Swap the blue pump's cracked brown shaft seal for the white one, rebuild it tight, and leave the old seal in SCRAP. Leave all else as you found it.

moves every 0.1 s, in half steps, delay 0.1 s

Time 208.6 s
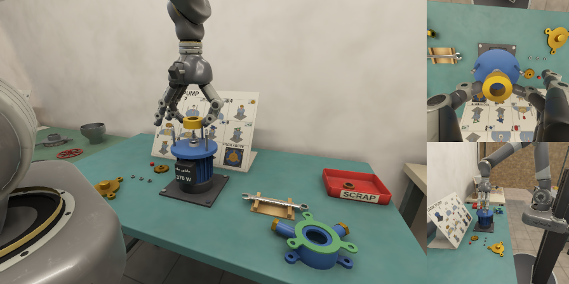C521 R487540394498600501407497536053t500460665i530598675m500536664r470600674e463420312

R498520499
R500524500
R501528498
R501528498
R500526500
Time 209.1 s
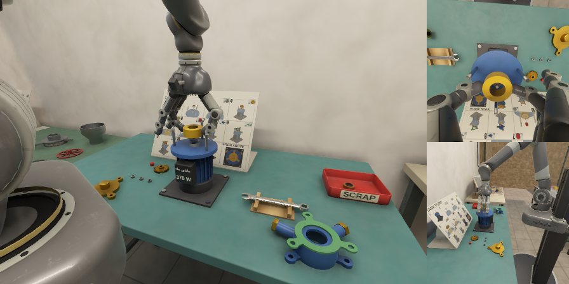C521 R487546393498600501407498536053t500460665i530598675m500536664r470600674e465421314

R500524500
R500520500
R500516500
hold
hold
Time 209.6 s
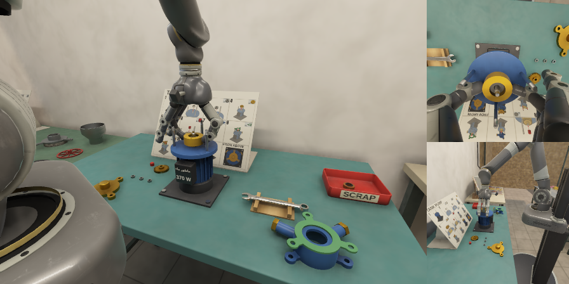C521 R487552394498600501407498536053t500460665i530598675m500536664r470600674e468423317

hold
hold
R500504500
R501508498
hold
hold
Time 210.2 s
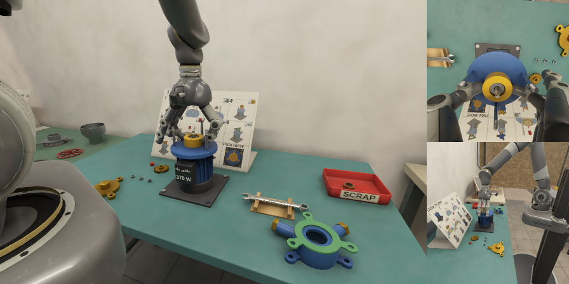C521 R487553393498600501407498536053t500460665i530598675m500536664r470600674e469423318

hold
R500500500t500503499m500496500r500499500
Rt500499500m500499500r500499500
Rt500498502m500501502r500501500
Rt500498504m500502504r500501500
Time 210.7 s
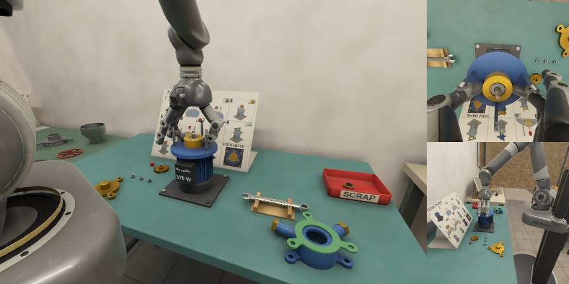C521 R487553393498600501407498536055t500459666i530598675m500537665r470599675e469423318

Rt500497506m500503506
hold
Rt500499502i500510494m500502503r500509495
R500502500
Rt500499499
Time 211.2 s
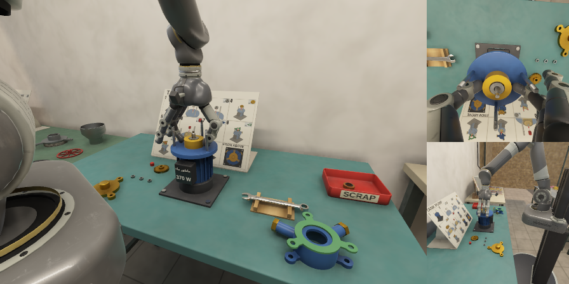C521 R487553393499600501407499536061t500457671i530605672m500541672r470608670e468423318

Rt500498499r500503498
Rt500498499r500500499
hold
hold
R500486500
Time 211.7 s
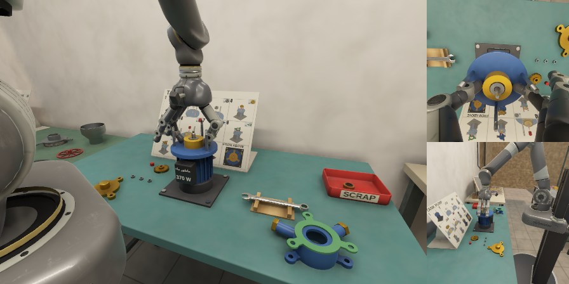C521 R487553393499600501407498536062t500456670i530608670m500542672r470608669e468423318

R500468500r500501500
R500450500i500508495r500507495
R500444500i500512491m500501500r500511492
R500462500i500512491r500511491
Ri500509493r500509493
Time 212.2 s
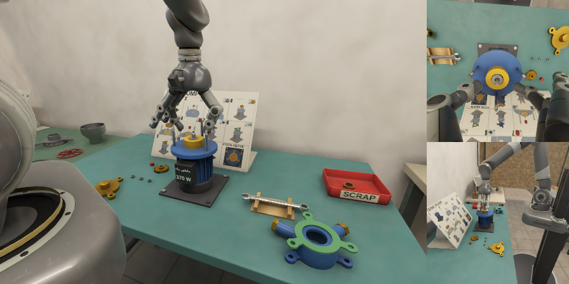C521 R487542393499600501407498536063t500456670i530618663m500542672r470619662e463420313

Ri500506495
Rr500503497
R496498502t500502498i500502498m500496494r500501499
R479484517t500509491m500488488
R456474535t500512488m500488489
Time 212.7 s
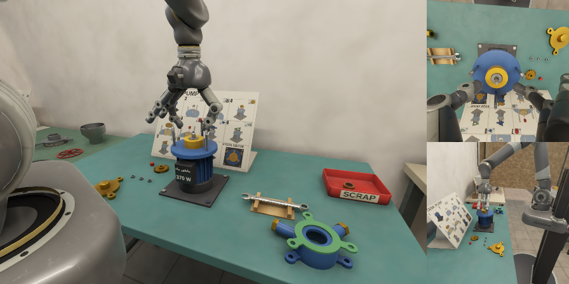C521 R485540395498600501407498536055t500458667i530624657m500537666r470625657e463420313

R433484553m500490494
R419504563t500505495m500493499
R418528565t500503499m500495500
R421548560502500501500t500502501m500496500
R432566552t500505502
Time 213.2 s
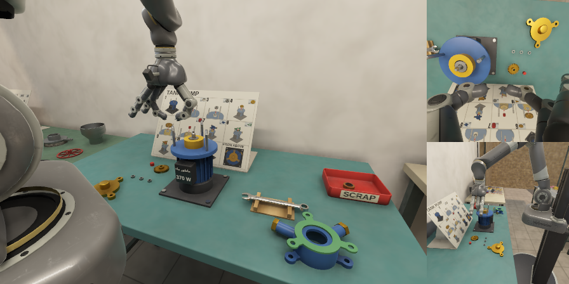C521 R466542410499600500407499536033t500469657i530625657m500525660r470625657e464423322

R442582545t500504500m500499499
R456594535503500502500t500505499i500496503m500496498r500496503
R467602526t500499500i500500501m500499500r500499500
R480604515t500501499i500499501m500497499r500499501
R490600508t500501500i500503498m500502501r500503498
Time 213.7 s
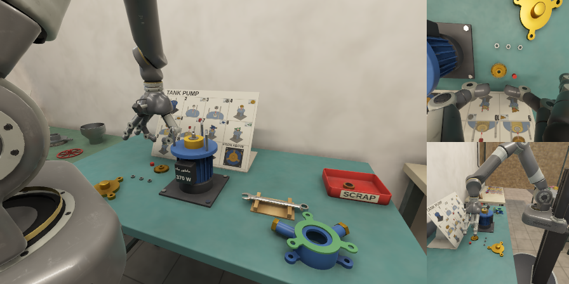C521 R452570420498600500407498537026t500473658i530623658m500522659r470623658e469437347

R496580502
R500556500502498501500i500501499m500502501
R502530497
R501510498502500501500
hold
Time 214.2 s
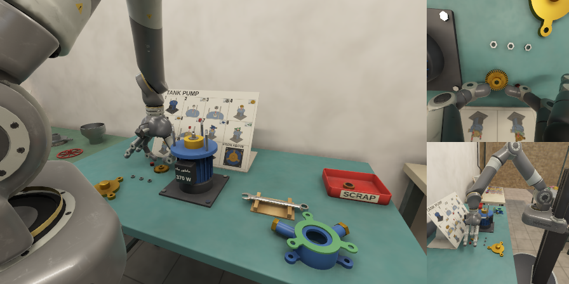C521 R452584421497600501407497536026t500474658i530624657m500524660r470625657e471443354

hold
hold
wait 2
R500506500500510500500
R502514501500516500500
R502524501500510500500
